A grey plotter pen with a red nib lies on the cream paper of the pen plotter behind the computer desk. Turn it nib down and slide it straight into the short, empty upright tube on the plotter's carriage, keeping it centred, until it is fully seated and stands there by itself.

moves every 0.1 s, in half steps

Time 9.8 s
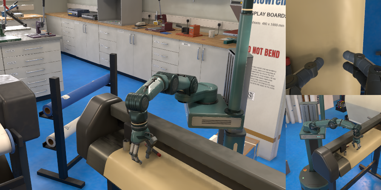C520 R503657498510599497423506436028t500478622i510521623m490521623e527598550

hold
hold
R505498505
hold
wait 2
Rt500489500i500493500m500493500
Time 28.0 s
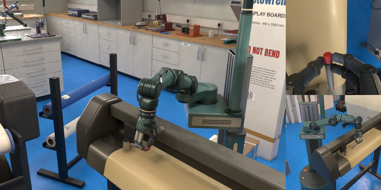C520 R504641493492599494426490433007t500481624i510504619m490501619e533593549

R518444509497464505500
R523446514499464504500
R528448519501464504500e510480510
R533450522503464506500
R537456525503464506500
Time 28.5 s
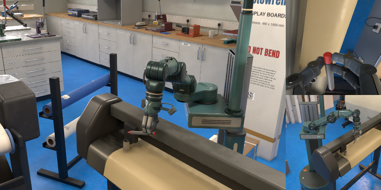C520 R510627496491599490454487412007t500481624i510504619m490501619e536586554

R540462529501462506500
R543468533501462506500
R546474536503464506500
R550482537503464507500
R550490537501464508500
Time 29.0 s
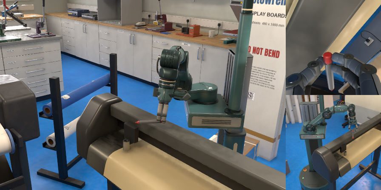C520 R521619504488599489487487402007t500481624i510504619m490501619e541577565

R550494539501464508500
R550498539501464508500
R548504538503464507500
R544508536503466506500
R539510531501468506500
